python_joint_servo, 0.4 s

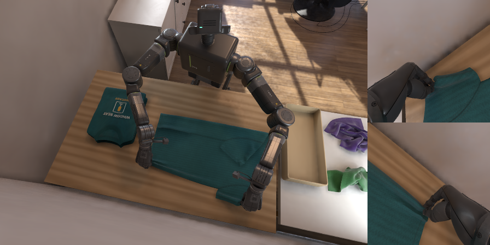R joints 98 12 -96 59 -110 54 -139, 696 -16 37, 0 0 -100, 96 27 1, 0, tips 16 37 125, 21 51 126, 8 50 126, -12 47 122, -28 49 109. L joints 87 58 -70 64 66 -62 23, 651 501 68, 1 0 -100, -96 -26 -1, 0, tips 15 -39 125, 22 -51 126, 4 -47 125, -13 -47 122, -28 -49 110. Torso joints 192. Base. Camera 795 258 1070, -35 -19 -92, -46 89 -1
right.servo_j([1.715, 0.203, -1.675, 1.034, -1.927, 0.940, -2.433])
right.gripper.move(0.000)
right.move_thumb(0.016, 0.037, 0.125)
right.move_index(0.021, 0.051, 0.126)
right.move_middle(0.008, 0.050, 0.126)
right.move_ring(-0.012, 0.047, 0.122)
right.move_little(-0.028, 0.049, 0.109)
left.servo_j([1.518, 1.007, -1.214, 1.119, 1.150, -1.077, 0.394])
left.gripper.move(0.000)
left.move_thumb(0.015, -0.039, 0.125)
left.move_index(0.022, -0.051, 0.126)
left.move_middle(0.004, -0.047, 0.125)
left.move_ring(-0.013, -0.047, 0.122)
left.move_little(-0.028, -0.049, 0.110)
torso.move(0.192)
base.move(0.000, 0.000, 0.000)

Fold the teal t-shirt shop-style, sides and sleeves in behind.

right.servo_j([1.752, 0.252, -1.672, 1.137, -1.931, 0.981, -2.387])
right.move_thumb(0.020, 0.075, 0.104)
right.move_index(0.019, 0.028, 0.115)
right.move_middle(0.005, 0.038, 0.119)
left.servo_j([1.558, 1.122, -1.176, 1.328, 1.172, -1.200, 0.440])
left.move_thumb(0.020, -0.077, 0.104)
left.move_index(0.018, -0.028, 0.115)
left.move_middle(0.006, -0.036, 0.119)
left.move_ring(-0.013, -0.048, 0.122)
